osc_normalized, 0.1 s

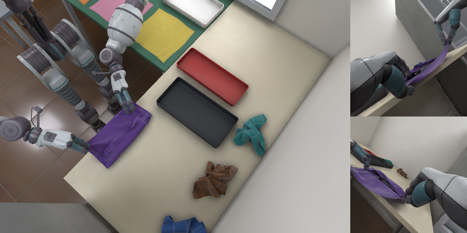R 359 -229 72, 49 20 -85, 79 31 53, 0, tips 21 49 154, 31 63 155, 7 58 153. L 356 23 19, 69 -33 -64, -58 27 -77, 37, tips 22 -30 153, 30 -86 154, 6 -88 154. Base. Camera 784 -165 1047, -21 27 -94, 78 63 0

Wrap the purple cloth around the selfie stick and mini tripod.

[0.000, 0.000, 0.000, 0.000, 0.000, 0.000, 1.00, 0.000, 0.000, 0.000, 0.000, 0.000, 0.000, 0.000, 0.000, 0.000, -0.006, 0.009, 0.002, 0.000, 0.000, 0.000, 0.48, 0.000, 0.000, 0.000, 0.000, 0.006, 0.000, 0.000, 0.008, 0.000, 0.000, 0.000, 0.000]
